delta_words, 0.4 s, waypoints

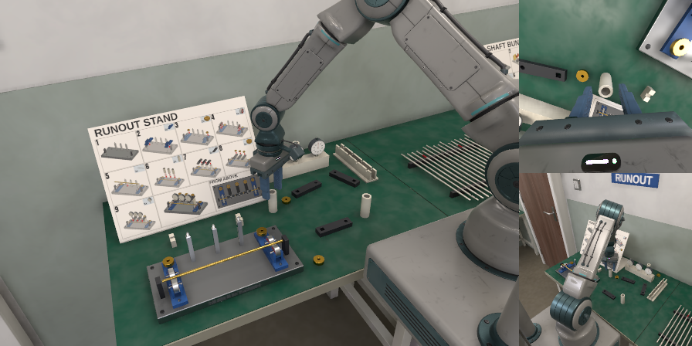R -2 597 828, 0 100 0, -61 0 -79, 44. Base. Camera 668, -3 55 84, 100 6 0

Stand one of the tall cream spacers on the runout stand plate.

R down 19 tipaway 0 B500500500
